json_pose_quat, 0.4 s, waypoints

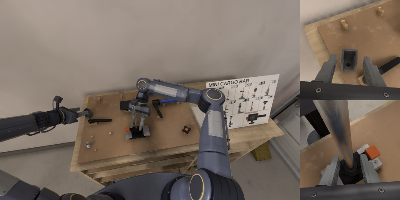R 406 -2 98, -58 31 -75, 47 88 0, 36. L 552 293 107, 64 -42 -64, -55 -83 0, 47. Base. Camera 50 -12 723, 64 -11 -76, -17 -99 0
{"right": {"position": [0.406, -0.002, 0.098], "rotation": [0.340, -0.226, -0.909, -0.084], "gripper": 0.036}, "left": {"position": [0.552, 0.293, 0.107], "rotation": [0.122, 0.868, -0.261, 0.404], "gripper": 0.047}, "base": [0.000, 0.000, 0.000]}

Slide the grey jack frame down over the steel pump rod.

{"right": {"position": [0.421, -0.011, 0.120], "rotation": [0.338, -0.224, -0.910, -0.083]}, "left": {"position": [0.557, 0.289, 0.092]}}
